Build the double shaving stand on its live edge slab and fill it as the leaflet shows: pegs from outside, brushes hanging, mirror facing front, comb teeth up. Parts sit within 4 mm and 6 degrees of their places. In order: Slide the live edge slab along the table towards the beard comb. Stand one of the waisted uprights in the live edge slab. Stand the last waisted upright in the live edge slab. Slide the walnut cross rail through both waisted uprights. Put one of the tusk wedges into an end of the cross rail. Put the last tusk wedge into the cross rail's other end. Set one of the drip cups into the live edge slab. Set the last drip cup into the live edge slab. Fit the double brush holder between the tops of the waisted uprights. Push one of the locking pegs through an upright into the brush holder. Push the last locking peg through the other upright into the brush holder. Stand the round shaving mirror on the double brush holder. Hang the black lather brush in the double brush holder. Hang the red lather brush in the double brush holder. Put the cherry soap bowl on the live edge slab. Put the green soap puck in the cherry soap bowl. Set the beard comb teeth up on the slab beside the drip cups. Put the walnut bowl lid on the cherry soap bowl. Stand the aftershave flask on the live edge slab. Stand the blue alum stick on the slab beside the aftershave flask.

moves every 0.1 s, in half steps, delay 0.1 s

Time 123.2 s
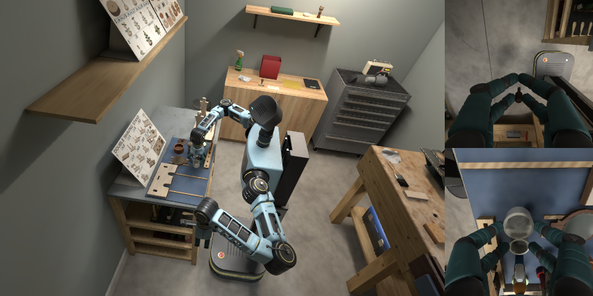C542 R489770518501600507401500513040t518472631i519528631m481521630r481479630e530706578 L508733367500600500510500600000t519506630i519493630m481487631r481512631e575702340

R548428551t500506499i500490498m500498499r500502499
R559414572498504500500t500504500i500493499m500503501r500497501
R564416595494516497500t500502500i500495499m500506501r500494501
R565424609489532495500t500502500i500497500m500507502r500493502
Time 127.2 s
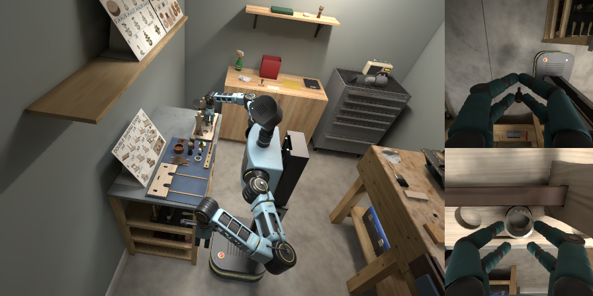C542 R505772625506600500511500599040t518472631i519529631m481521630r481479630e570700593 L508732367500600499510501600000t519506630i519493630m481487631r481512631e575703340

R502512500
R502514498t500503500i500494499m500499500r500499500
R502514498m500499500r500501500
R502514498i500495499r500501500
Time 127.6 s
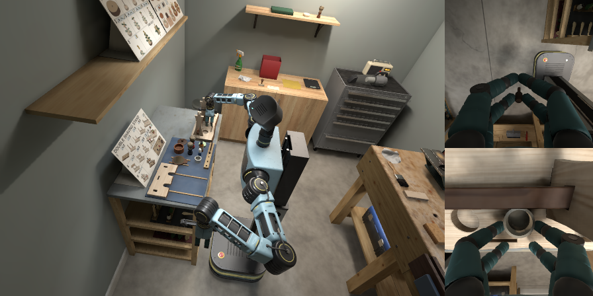C542 R505775625505600499511500599039t519473631i519528631m481523630r481476631e569700593 L508732367500600499510501600000t519506630i519493630m481487631r481512631e575703340

R502512500t500502500i500496499m500501500r500499500
hold
Rt500501500m500502500
Ri500497500
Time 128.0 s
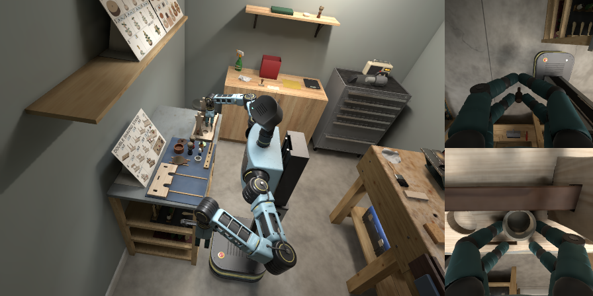C542 R506776625505600500511500599039t518473631i519528631m481524631r481476631e569701593 L508733367500600499510501600000t519506630i519493630m481487631r481512631e575703340

Rr500499500
Rt500502500i500496500r500501500
R500496498t500503499i500494499m500499500
R500488498m500498500
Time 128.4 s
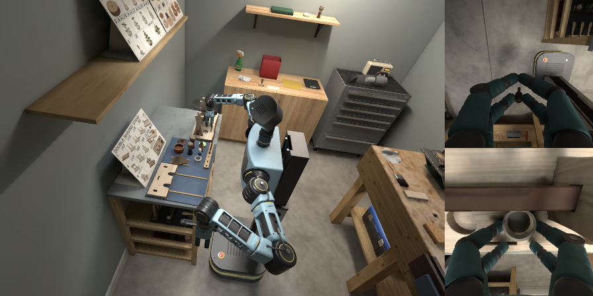C542 R506776625505600500511500599040t518473631i519528631m481525631r481476631e569701593 L508733367500600499510501600000t519506630i519493630m481487631r481512631e575703340

R500482498i500495499m500499500
R502478500t500502500
R502482500i500496499
R502488498
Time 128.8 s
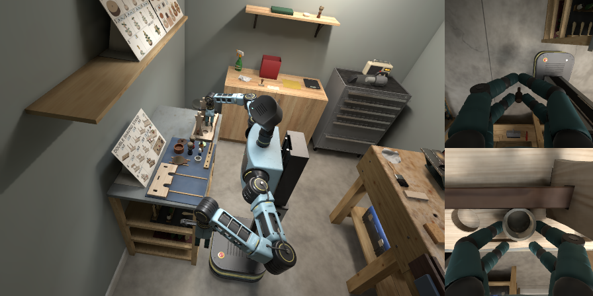C542 R505774625505600499511500599039t518473631i519528631m481524631r481476631e569700593 L508732367500600499510501600000t519506630i519493630m481487631r481512631e575703340

R502494498m500501500r500499500
hold
hold
R502498500501500504500i500497499m500501500r500499500
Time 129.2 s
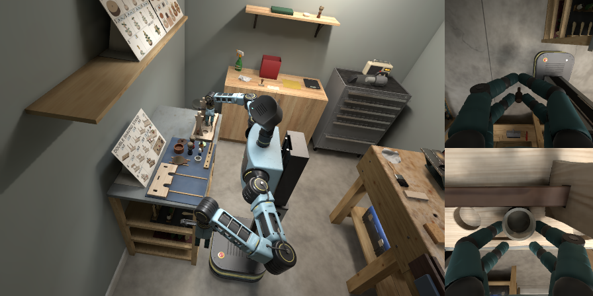C542 R505773625505600499511500599039t518472631i519528631m481524631r481476631e570700593 L508732367500600499510501600000t519506630i519493630m481487631r481512631e575703340

R502500498501500508500
R504500499502500514500i500496499m500499500r500501500
R506500499504500517500i500495500
R506500499504500519500t500503500i500494500m500498500r500502500
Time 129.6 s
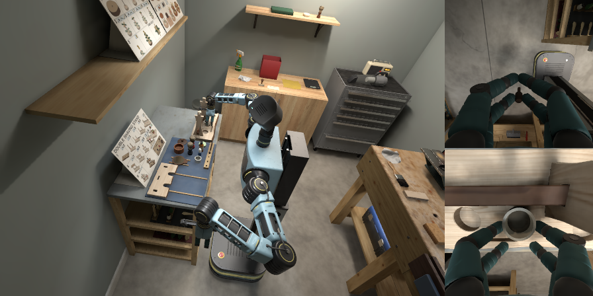C542 R506773625498600501511499599039t518473631i519528631m481524631r481476631e574699593 L508732367500600499510501600000t519506630i519493630m481487631r481512631e575703340

R506500499504500517500
R506500499502500516500t500503499i500496499
R506500499502500516500m500501500r500499500
R506502499502500518500t500502499i500497499
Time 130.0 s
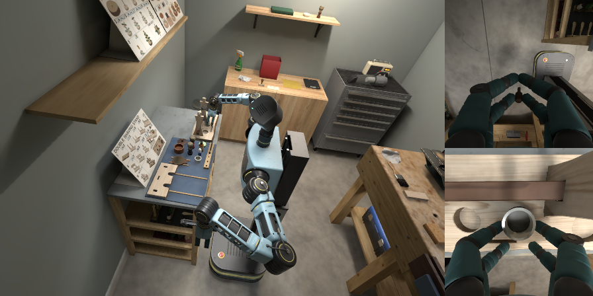C542 R506773625489599503511498599039t518473631i519528631m481523630r481477631e578698593 L508732367500600499510501600000t519506630i519493630m481487631r481512631e575703340

R506504499504500517500m500502500r500498500
R504508497502500512500e525502497
R502510498501500508500
R502510500t500504500i500494499m500498500r500502500
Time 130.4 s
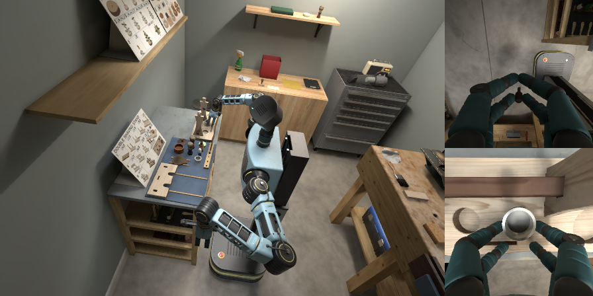C542 R506775624480598505512497599040t518472631i519528631m481525631r481475631e583697592 L508732367500600499510501600000t519506630i519493630m481487631r481512631e574703340

R502512500i500493499m500497500r500503500
R502512498
R502498498t500504499i500494499
Rt500503499i500495499m500499500r500499500
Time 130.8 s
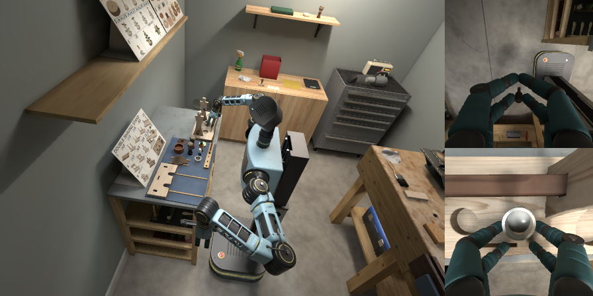C542 R507776624479598505511497599039t518473631i519528631m481524631r481478630e584698592 L508733367500600500510500600000t519506630i519493630m481487631r481512631e574703340

Rr500499500
hold
Rm500501500
hold
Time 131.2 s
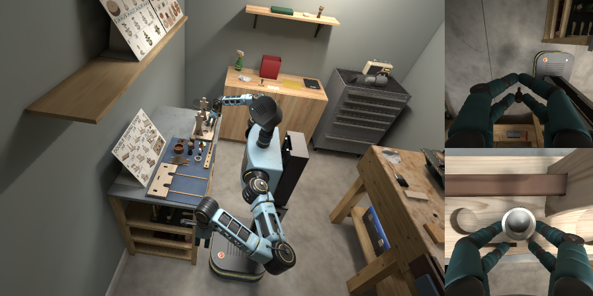C542 R507776625479598505512498599039t518473631i519528631m481522630r481477630e584698592 L508732367500600499510501600000t519506630i519493630m481487631r481512631e574703340

Ri500496499
R500494500m500501500r500499500
R500486500i500497499m500502500
R502484500t500502499r500498500
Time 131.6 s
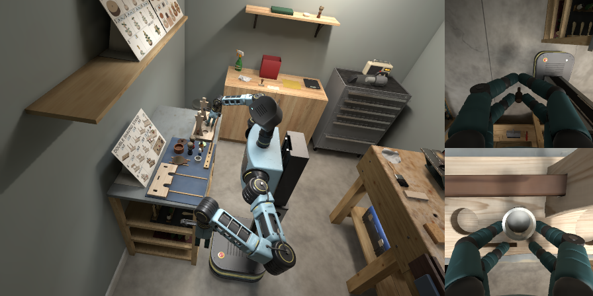C542 R506775625479598505512498599039t518473631i519528631m481523630r481477630e584698592 L508732367500600499510501600000t519506630i519493630m481487631r481512631e574703340

Rt500502500i500497500
Ri500496500
R500498498t500504500i500492499m500497500r500503500
hold
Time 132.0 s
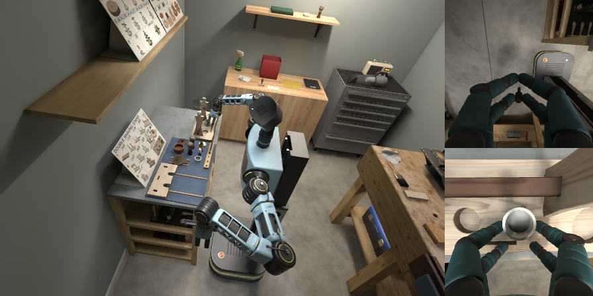C542 R507774625479598505512498599039t518473631i519528631m481525631r481475631e584698592 L508732367500600499510501600000t519506630i519493630m481487631r481512631e574703340

Rt500504499i500494499
R502502498502500502500t500503499i500495499m500501500r500500499
R502506496503498504500i500496499r500498500
R502510496503498506500t500502499i500497499m500502500
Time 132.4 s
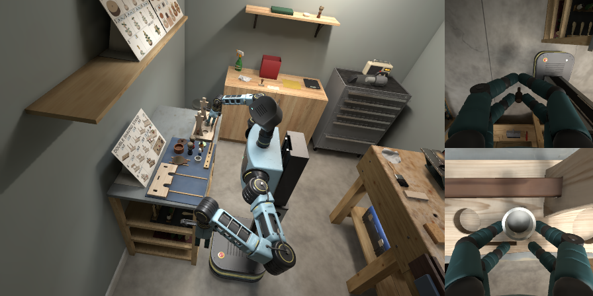C542 R506774625479598505512497599039t518473631i519528631m481523630r481478630e584698592 L508732367500600499510501600000t519506630i519493630m481487631r481512631e574703340

R502512496t500502500m500502500r500498501
R502512498
R502512500t500503500i500495499m500499500r500501500
R502498500
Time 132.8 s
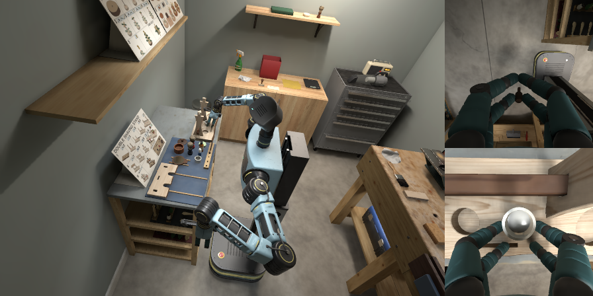C542 R506776624476597506511497599039t518472631i519528631m481525631r481477630e585697592 L508733367500600500510500600000t519506630i519493630m481487631r481512631e574703340

Rr500499500
R500498502
Rr500500501
hold
